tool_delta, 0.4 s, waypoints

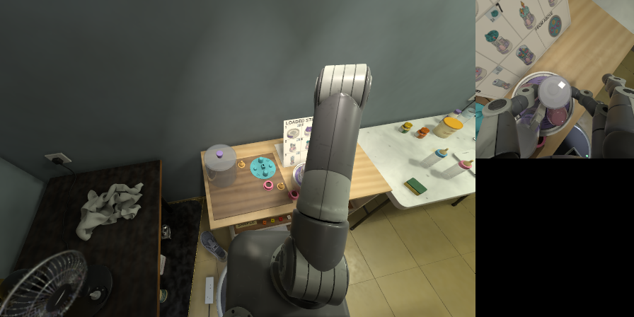R 462 862 560, 33 89 33, 75 -4 -66, 51, tips 0 -39 175, 30 96 176, 0 35 178, -30 94 176. Camera 1034, 0 82 57, 100 0 0

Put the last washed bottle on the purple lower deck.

R497499506500500500485t500516496i500500500m500477493r500500500
